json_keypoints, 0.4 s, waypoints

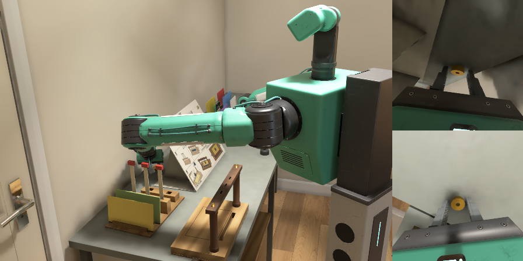R 718 -340 13, 1 1 -100, 26 97 1, 39. L 762 204 18, 45 -44 -78, 65 76 -5, 42. Base. Camera -656 1081 802, 73 -58 -35, -63 -77 -3
{"right": {"points": [717.2, -341.3, 133.1, 710.2, -368.9, 12.8, 725.5, -311.5, 13.4]}, "left": {"points": [708.6, 257.0, 111.8, 782.6, 228.0, 16.7, 742.1, 180.8, 19.9]}, "base": [0.0, 0.0, 0.000]}

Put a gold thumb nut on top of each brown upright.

{"right": {"points": [717.7, -341.9, 134.0, 710.3, -368.8, 13.5, 725.8, -311.4, 14.5]}, "left": {"points": [709.4, 254.8, 111.1, 783.7, 227.0, 15.9, 743.7, 179.3, 19.0]}, "base": [0.0, -0.1, -0.001]}
